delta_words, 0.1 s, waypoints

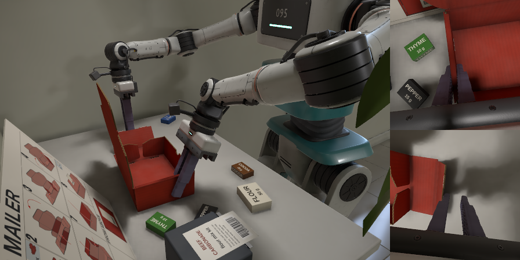R -233 399 856, 7 99 -15, -42 16 89, 24. L -55 427 551, -39 90 -20, -44 0 90, 9. Base. Camera 1256, -1 43 90, 100 2 0

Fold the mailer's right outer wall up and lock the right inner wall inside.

R right 2 down 4 near 6 tipnear 1 open 1 L down 13 away 2 tipaway 1 close 1 B500500500
